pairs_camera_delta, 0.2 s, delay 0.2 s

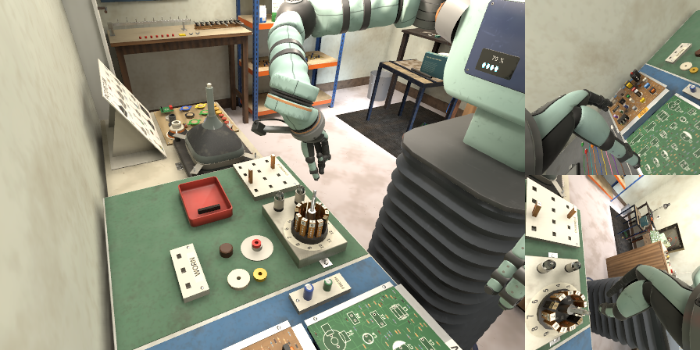R 118 -7 657, 17 91 37, 52 -40 75, 7, tips 12 25 105, 13 53 106, 5 37 62. L 259 92 299, -2 81 59, 90 -24 35, 81, tips 13 10 103, 18 -89 104, 3 -90 105. Base. Camera 562, 2 -81 -59

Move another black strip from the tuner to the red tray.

R: position x=+9 y=+12 z=-15 rotation rx=+2.9 ry=+30.2 rz=+31.4 grip=+1 thumb thumb_x=+0 thumb_y=+0 thumb_z=+0 index index_x=+0 index_y=+0 index_z=+0 middle middle_x=+0 middle_y=+0 middle_z=+0 | L: position x=+0 y=+0 z=+0 rotation rx=-0.1 ry=+0.0 rz=-0.1 | base forward=+0 left=+0 turn_left=+0.0
